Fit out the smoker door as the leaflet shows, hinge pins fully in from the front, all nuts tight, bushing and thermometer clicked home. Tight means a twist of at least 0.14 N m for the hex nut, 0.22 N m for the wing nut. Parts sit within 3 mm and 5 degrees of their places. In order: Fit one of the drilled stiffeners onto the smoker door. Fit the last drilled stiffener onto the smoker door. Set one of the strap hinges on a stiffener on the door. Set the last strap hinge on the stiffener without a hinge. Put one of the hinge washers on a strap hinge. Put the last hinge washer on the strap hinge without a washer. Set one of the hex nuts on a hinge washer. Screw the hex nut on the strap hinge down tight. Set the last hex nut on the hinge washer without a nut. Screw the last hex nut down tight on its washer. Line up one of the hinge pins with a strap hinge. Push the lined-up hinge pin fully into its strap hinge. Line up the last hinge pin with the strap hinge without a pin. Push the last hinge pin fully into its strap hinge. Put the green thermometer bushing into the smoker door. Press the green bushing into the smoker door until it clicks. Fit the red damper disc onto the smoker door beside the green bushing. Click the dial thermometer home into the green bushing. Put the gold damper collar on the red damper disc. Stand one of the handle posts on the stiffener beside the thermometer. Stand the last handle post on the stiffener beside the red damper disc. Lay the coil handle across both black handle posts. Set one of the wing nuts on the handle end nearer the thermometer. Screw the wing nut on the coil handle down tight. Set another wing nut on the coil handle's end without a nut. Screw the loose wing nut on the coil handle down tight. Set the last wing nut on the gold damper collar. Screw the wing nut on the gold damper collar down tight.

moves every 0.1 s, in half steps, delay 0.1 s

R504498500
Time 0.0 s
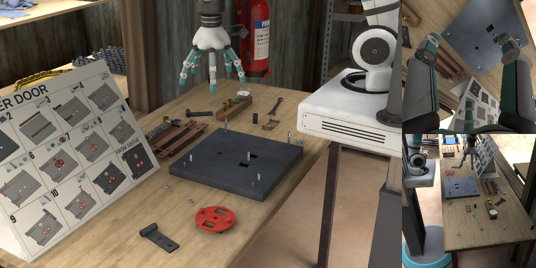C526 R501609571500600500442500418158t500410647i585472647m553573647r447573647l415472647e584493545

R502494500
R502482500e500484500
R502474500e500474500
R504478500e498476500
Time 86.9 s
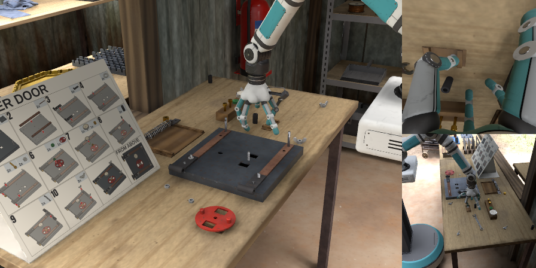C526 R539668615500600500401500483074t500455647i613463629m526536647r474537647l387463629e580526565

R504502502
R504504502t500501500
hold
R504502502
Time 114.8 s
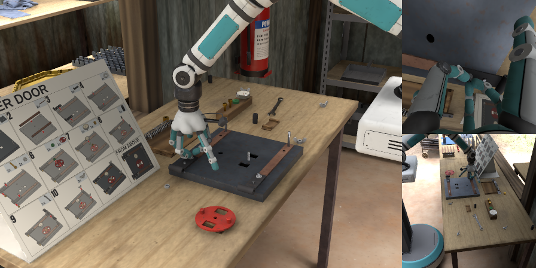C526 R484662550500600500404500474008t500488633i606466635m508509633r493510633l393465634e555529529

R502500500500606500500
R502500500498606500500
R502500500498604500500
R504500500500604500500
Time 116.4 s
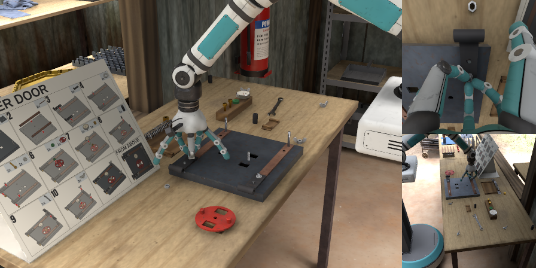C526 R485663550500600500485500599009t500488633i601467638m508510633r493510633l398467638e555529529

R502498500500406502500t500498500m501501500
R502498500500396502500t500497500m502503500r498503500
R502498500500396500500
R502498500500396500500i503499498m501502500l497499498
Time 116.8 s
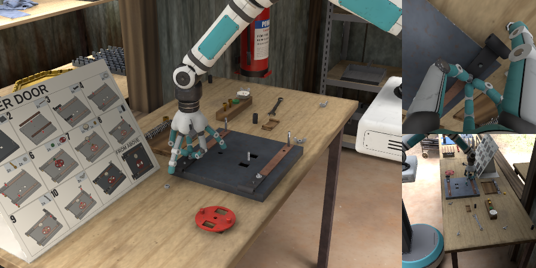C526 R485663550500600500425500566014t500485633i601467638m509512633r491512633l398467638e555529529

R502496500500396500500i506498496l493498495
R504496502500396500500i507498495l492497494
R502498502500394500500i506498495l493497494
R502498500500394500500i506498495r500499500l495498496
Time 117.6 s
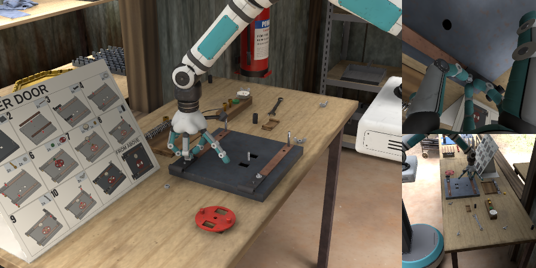C526 R485663550500600500434500425016t500484633i612464630m510513633r490513633l388464630e555529529

R502498500500396500500l496499496
R502498500500412500500l496498496
R502498500500452500500
Rl496498496
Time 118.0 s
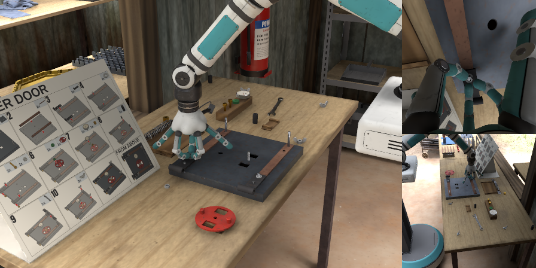C526 R484663550500600500496500400016t500484633i613463629m510513633r490513633l389464631e555529529

Rl497499497
hold
Rt500503500m498497500r502498500l500500499
R504498500500502500500t500506500m497496500r503496500
R504498500500512500500m496496500r503496500
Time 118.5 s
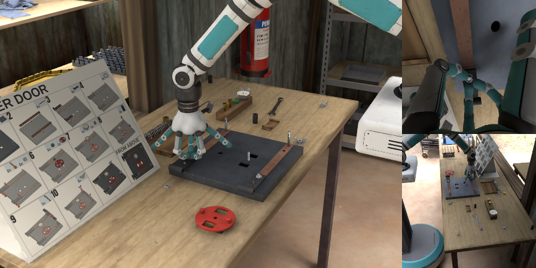C526 R484663550500600500498500400015t500484633i613463629m510513633r491512633l388464630e555529529

R502496500500532500500t500501499m496495499r503495499
R502498500500556500500m496495499r501499499
R504500500500582500500t500504498i499500501m499498498r502498498l497499497
R504500502500598500500t500505498i496501503l499500499
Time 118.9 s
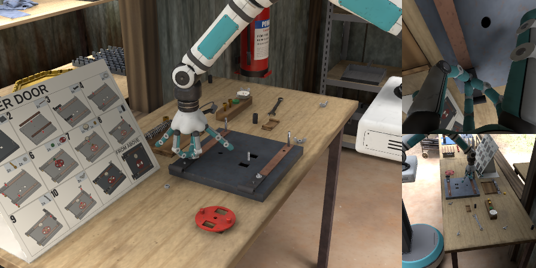C526 R484662550500600500475500403008t500487633i613463629m507509634r493509634l391465633e555529529

R502500502500604500500i495502504m499500498l500501500
R502500500500604500500i495502504r501497498l501500500
R502500500500604500500t500503498i494502505m497499498
R502500500500604500500
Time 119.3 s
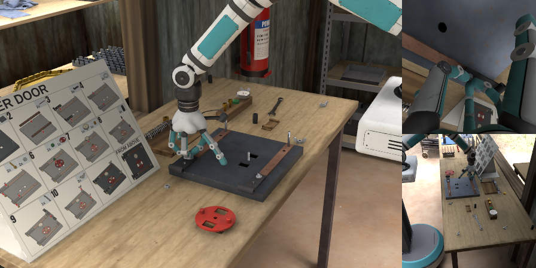C526 R484662551500600500415500447008t500488634i608465633m508509633r493511634l395466636e555529529

R502500500500606500500i495501504l497499498
R502500500500606500500
R502500500500604500500
R502500500500604502500
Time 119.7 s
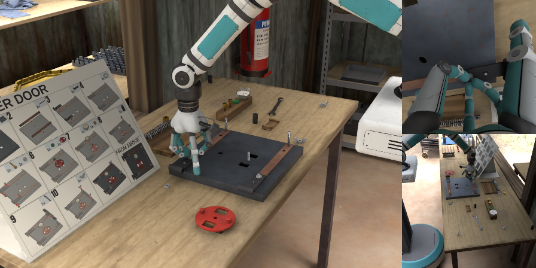C526 R484663550501600500403501523008t500488634i603466637m508510633r493510634l395466636e555529529

R502500500500604502500
R504500500500604500500
R502500500500604500500
R502500500500604500500
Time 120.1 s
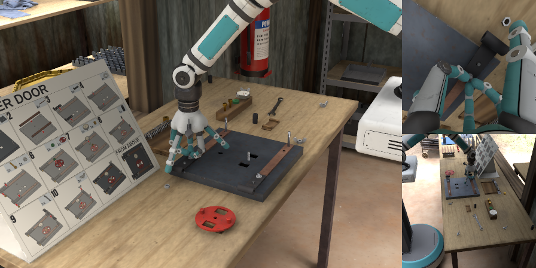C526 R484663550500600500447500585009t500488633i602466638m507510633r493510634l393465635e555529529

R504500500500578500500
R504500500500536500500r501496497
hold
hold
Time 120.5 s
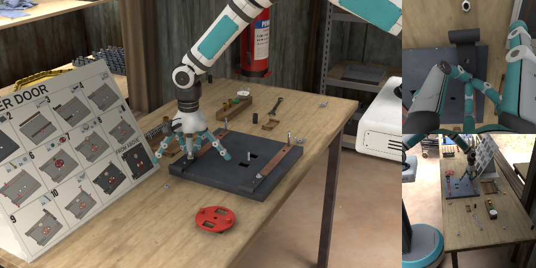C526 R484663550500600500499500600009t500488633i602466638m507510633r493510633l393465635e555529529

R502500500500496500500t500502499m498499499r501497499
R502500500500492500500t500501500m499500500r500499500
R504500500500474502500t500499500m501500500r500501500
R504500500500450502500m501501500
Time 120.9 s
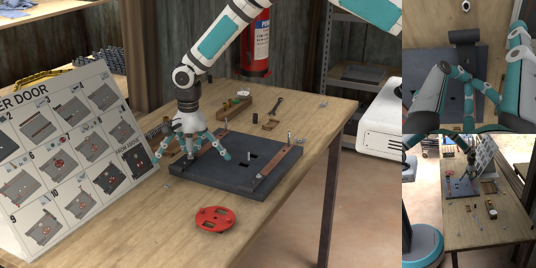C526 R484663550500600500497500600009t500488633i602466638m507510633r492510634l393465635e555529529

R502500500500424500500t500498500r500502500
R502498500500404500500t500498500m501502500r499502500
R502498500500396500500t500496500m502503500r498503500
R504498500500396500500
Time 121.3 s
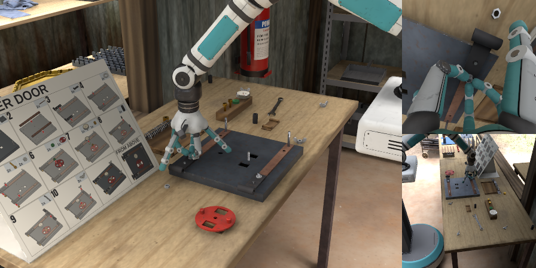C526 R484663550500600500447500585012t500486633i602466638m508511633r492512633l393465635e555529529

R502498500500396500500i504499497r499501500l498499498
R502496500500396500500i507498494l496499496
R502496502500396500500t500501499i509498493l495499496
R502498502500396500500t500501499i507498494m500500499r500499499l496499496
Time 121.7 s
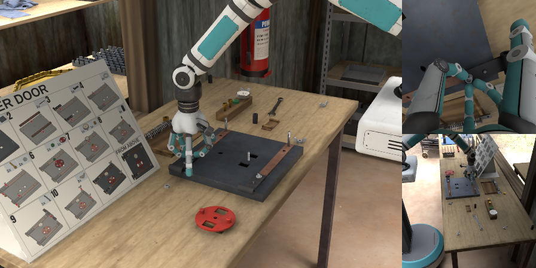C526 R484663550500600500403500523017t500483633i605466636m510513633r490514633l392465634e555529529

R502498500500394500500l497499497
R504498500500394500500i502499498
R504498500500396500500
R502498500498396500500
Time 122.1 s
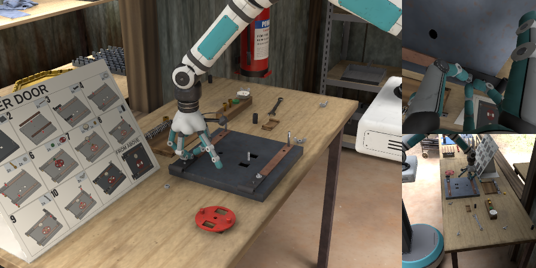C526 R484663550500600500415500447016t500484633i612464630m510513632r490513633l388464630e555529529

R502498500498396500500
R504498500500396502500
R504498500500412502500
R502498500500452500500
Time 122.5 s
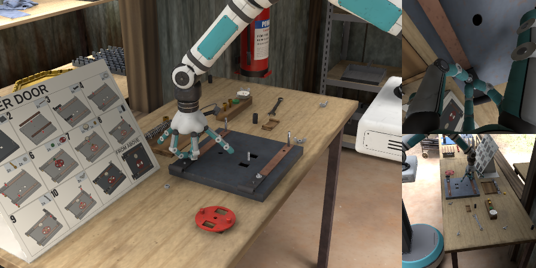C526 R484663550500600499477499403016t500484633i612463629m510513632r490513633l387463629e555529530

R502498502
hold
hold
Rt500503500m499498500r502498500
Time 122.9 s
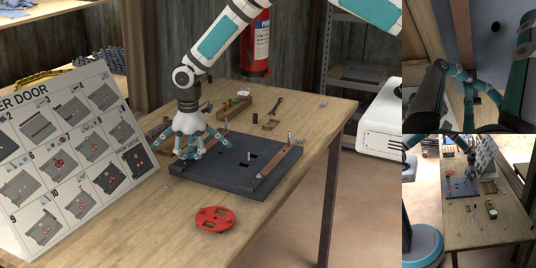C526 R484663550500600499498499400016t500484633i612463629m510513632r490513633l387463629e555529530

R502498500500508500500t500505500m497496500r503496500
R502498500500526500500t500505500r503496500
R504498500500548500500t500505500m497496500r503496500
R504498500500574500500t500500499m497496500r501500500
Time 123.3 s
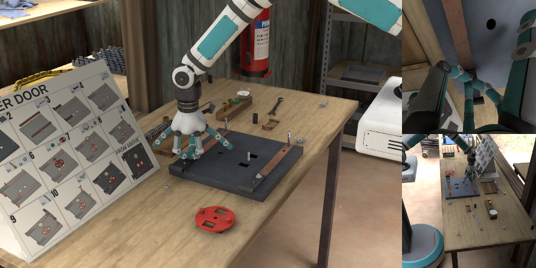C526 R484663550500600499485499401009t500488633i612463629m508510633r493510633l387463629e555529530

R504500500500594500500t500502498i499500501m499499498r501498498l501500501
R502500500500604500500i495502504m498499497l504501503
R502500500500606500500i494502505l505502504
R502500500500604500500i494502505l505502504
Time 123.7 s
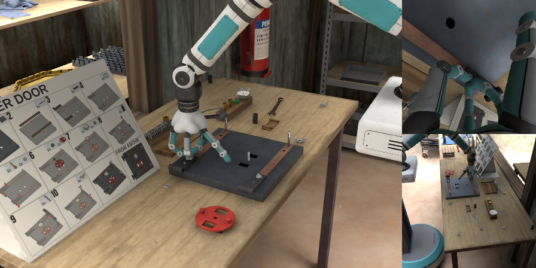C526 R484663550500600499424500435009t500488633i610464632m508510633r493510633l390464631e555529530

R502498500500604500500i495502504l503501503
R502498500500604500500i495502504m499499499
R502498500500604500500l503501503
R502498500500604500500l505502504
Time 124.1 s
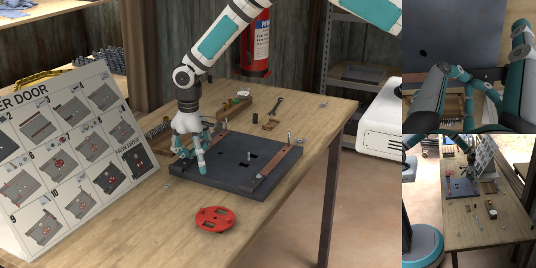C526 R484663550500600499400500507009t500488633i604466637m508510632r493510633l393465634e555529530

R502498500500604500500
R502498500500606500500
R502498500500606500500
R502498500500604500500
